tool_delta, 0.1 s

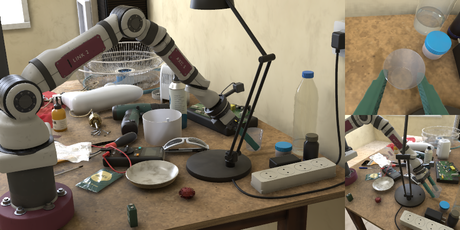R 206 553 1261, 63 76 14, 22 0 -98, 46. Camera 584, -1 34 94, 100 4 0

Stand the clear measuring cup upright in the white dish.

R509503473500500500499
